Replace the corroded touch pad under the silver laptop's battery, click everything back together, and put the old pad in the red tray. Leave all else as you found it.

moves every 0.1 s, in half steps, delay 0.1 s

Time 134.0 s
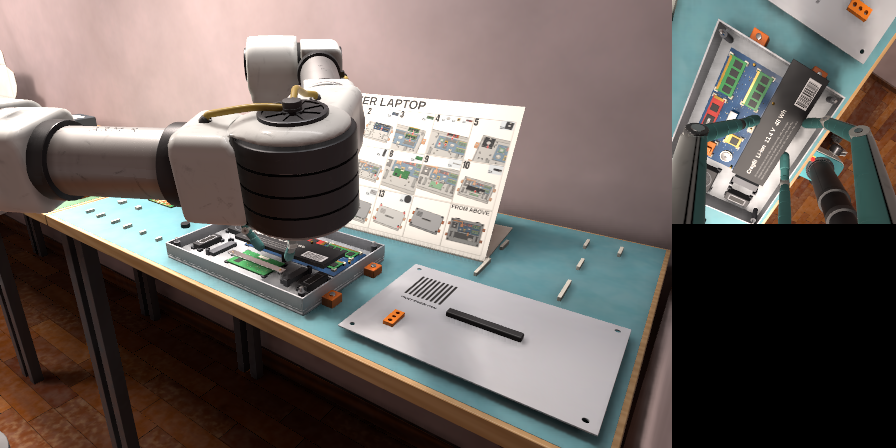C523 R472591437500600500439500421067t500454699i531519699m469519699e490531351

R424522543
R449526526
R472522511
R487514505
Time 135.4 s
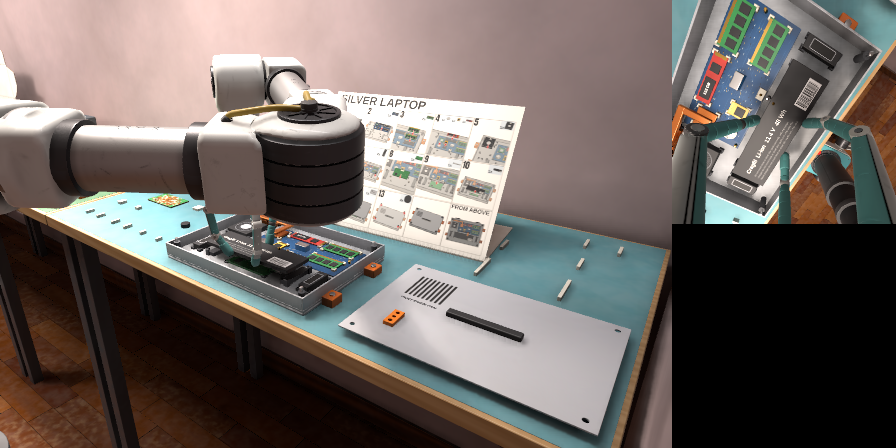C523 R461598443500600500439500420067t500454699i531519699m469519699e491534360

R498516501
R498514501
R498510499
R496506499
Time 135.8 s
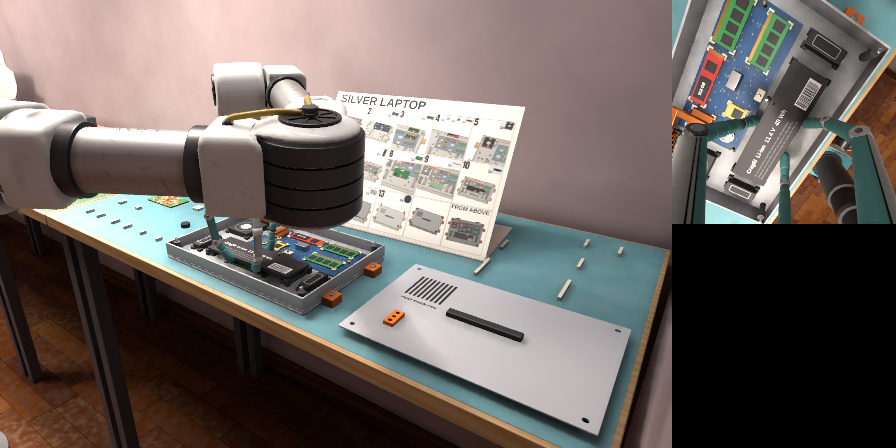C523 R461601443500600500439500421067t500454699i531519699m469519699e491535360

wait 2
R498496499t500508499i499495499m501494499
R498492499t500501500i499500500m500500501
R498482499t500499500i501501501m499501501
R496472499t500499500i502501501m498501501
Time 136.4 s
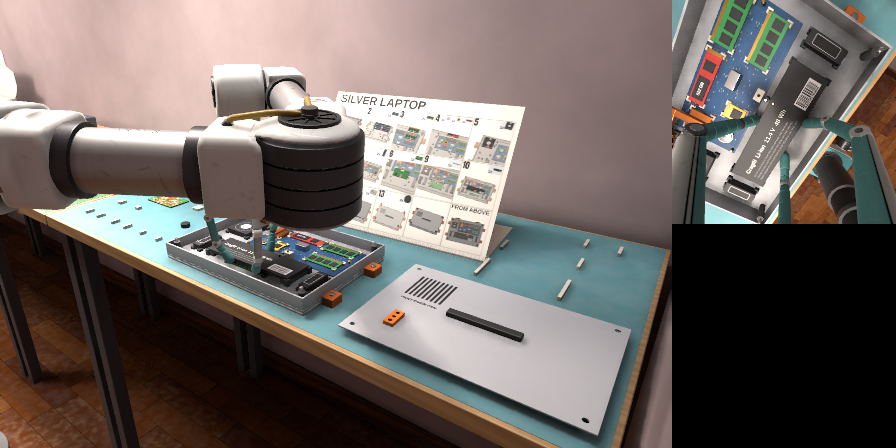C523 R461601443500600500439500421068t500452699i531520699m469520699e491535360

R496470501t500498500i503500500
R496474501t500496500i506503500m494503500
Ri509505500m490504500
Rt500499500i508504500m490504500
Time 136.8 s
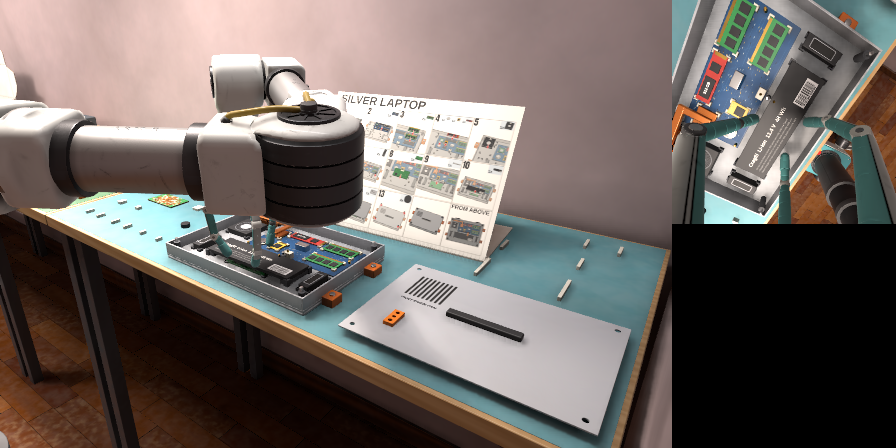C523 R461596443500600500439500420077t500449699i536522700m465522700e491533360

R498496499i506503500m493503500
hold
hold
R499492498t500503501i497498500m503498500
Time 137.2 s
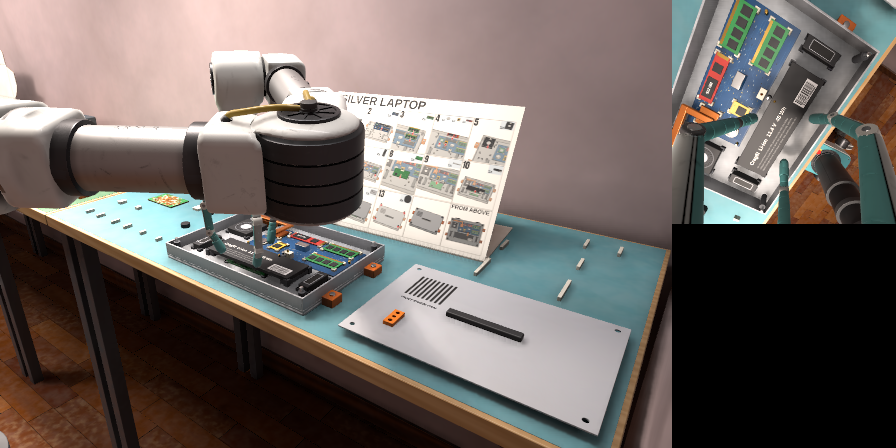C523 R461596443500600500439500420089t500449699i544525700m456525700e491533360

R505488495t500509500i492495497m508495497
R520484482t500512490i490494488m510494488
R537484469t500512483i490494480m510494480
R559488456t500512471i490494472m510494472
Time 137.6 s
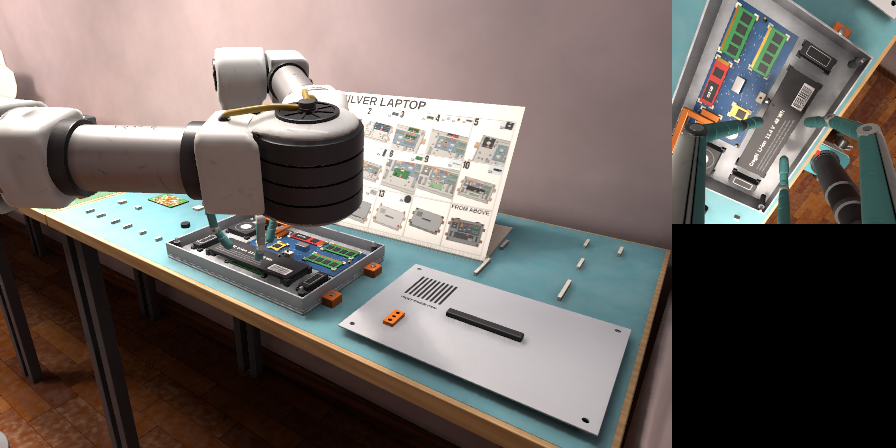C523 R464594440500600500439500421061t500462690i532518688m468518688e491533356

R573492446t500511478i491495480m509495480
R582496441t500511487i491495489m509495489
R585498438t500499500i502501500m498501500
R585498438t500504498i496498498m504498498
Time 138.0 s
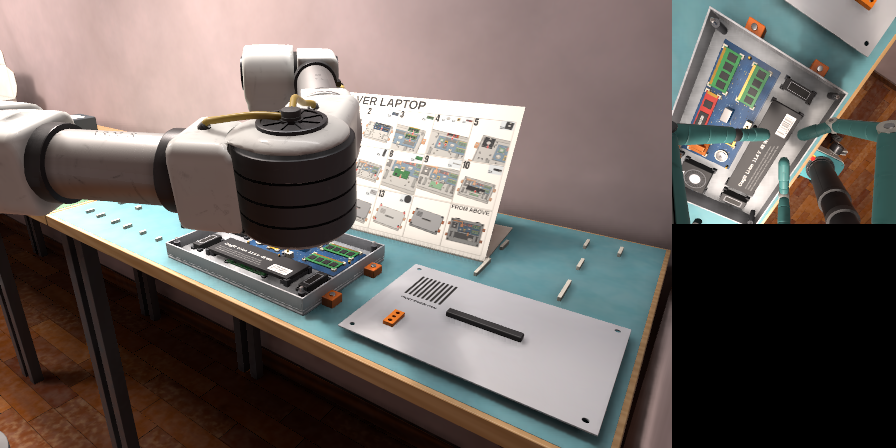C523 R478593431500600500439500420038t500474669i522513668m478513668e488533343

R585498436t500504499i497498499m503499499
R585498436t500501498i499500498m501500498
R585496438t500505498i495497498m505497498
R585496438t500501500i499500500m500499500
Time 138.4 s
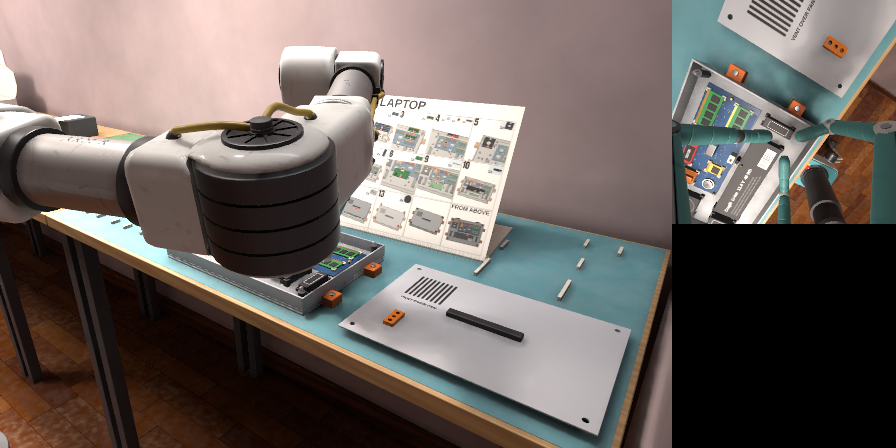C523 R494593420499600500439500420034t500476667i520512667m480512667e484532332

R583496439t500504499i496497499m504497499
R583498439t500500501i500500501m500500501
R583500439t500501500i498499500m502499500
R578508442t500504498i495497498m505497498
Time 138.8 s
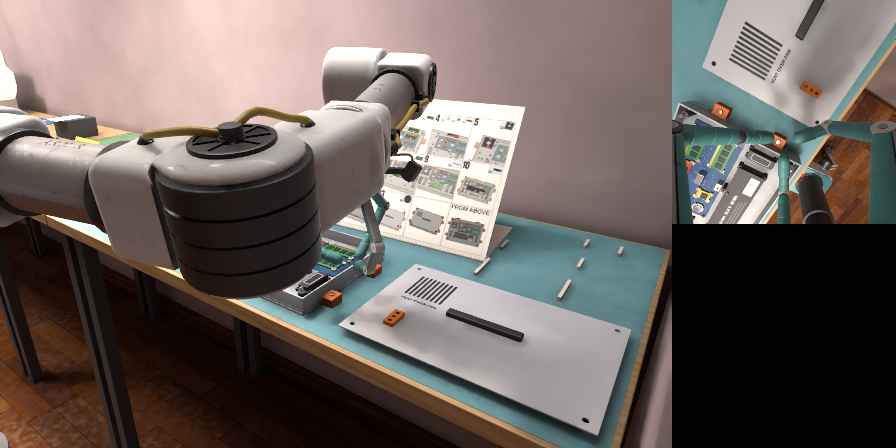C523 R509594409499600500439500420028t500479667i517510667m482510667e481532325

R569520449t500501500i499499500m501500500
R553534459t500499501i502501501m498501501
R538546471t500498502m497502502
R522546482
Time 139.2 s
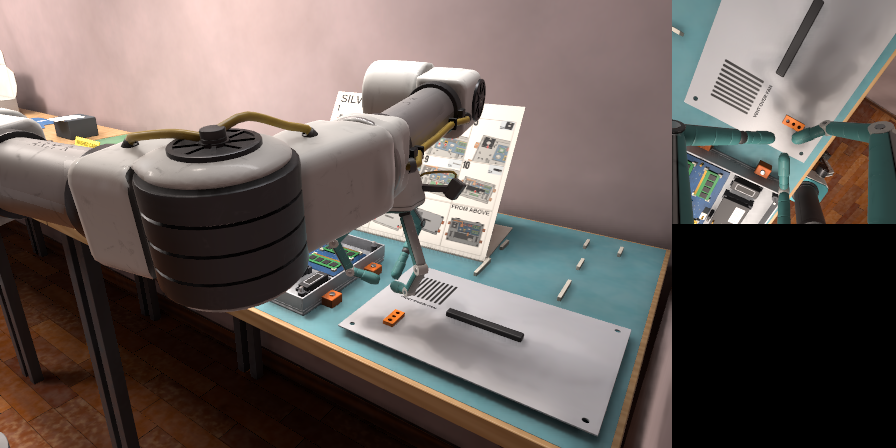C523 R520599401499600500439500421027t500480667i517510667m483510667e479532322

R512540491
R503526495
R498514499
hold
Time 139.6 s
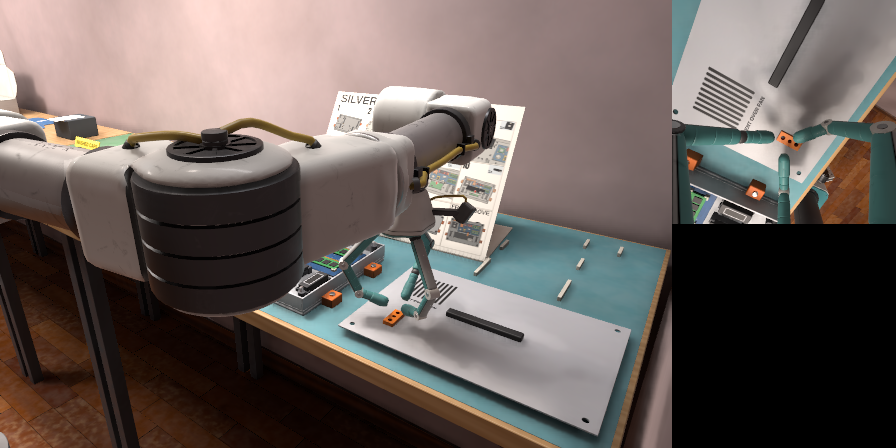C523 R522605400500600500439500420027t500480667i518510667m483510667e479532321

R496500501
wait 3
R498500501
R498506501
R498512501
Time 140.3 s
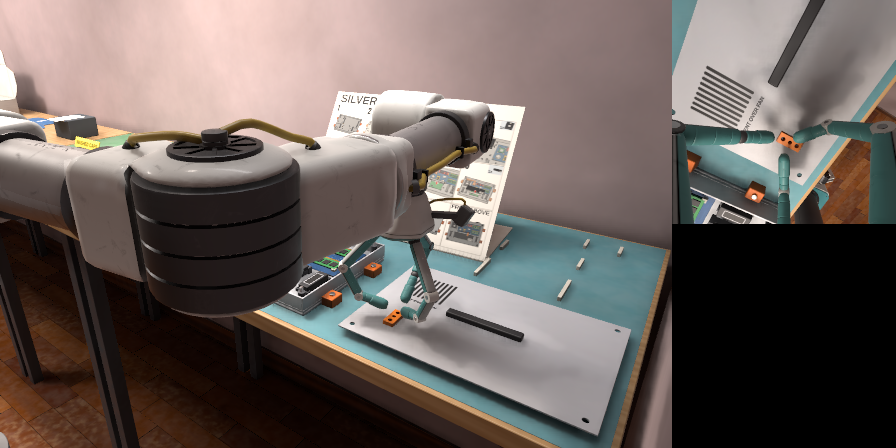C523 R522606400500600500439500421027t500480667i518510667m483510667e479532322

R496516501
R496514501
R498512501
hold
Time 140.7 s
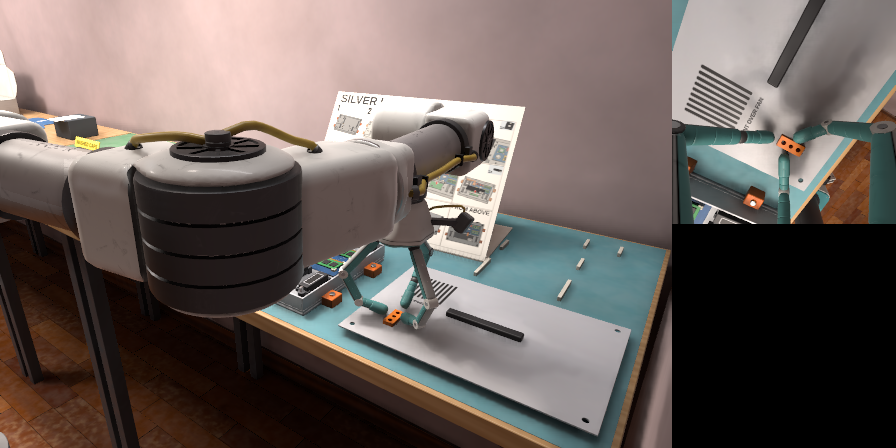C523 R521609401500600500439500420027t500480667i518510667m483510667e479532322

hold
hold
Rt500505501i496498501m505497501
R496500499t500510501i491495501m509494501
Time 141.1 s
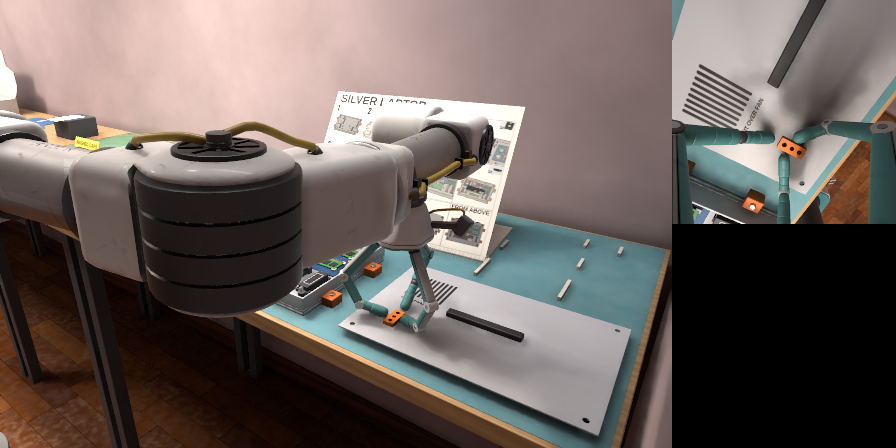C523 R522609401500600500439500420025t500481667i517510667m483510667e479532322

Rt500501500i498499499m502499499
Rt500503498i495497497m505497497
Rt500504497i492496495m507497495
hold
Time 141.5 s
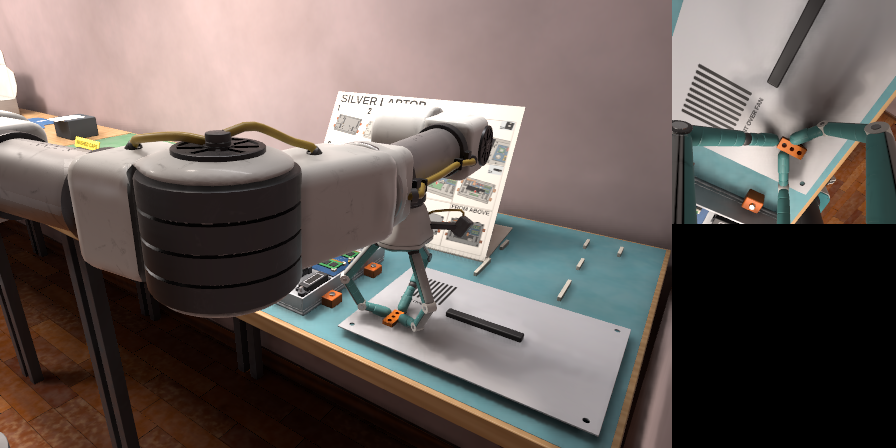C523 R521610400500600500439500420015t500488665i514507666m487506667e479532322

Rt500503498
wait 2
Rt500502499
R498496501m508498496
R498490501
R495480503i492497496
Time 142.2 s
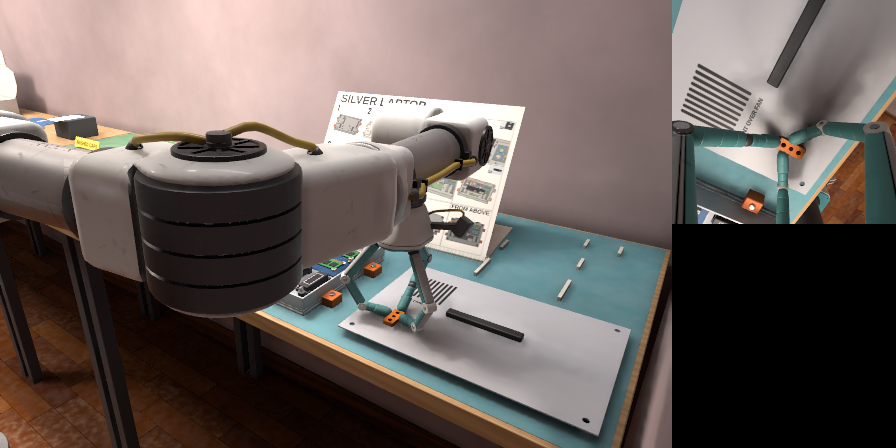C523 R522609400500600500439500421014t500488665i513506667m487506667e479532322

R488462509
R476446521i492499496
R459442542
R442446561
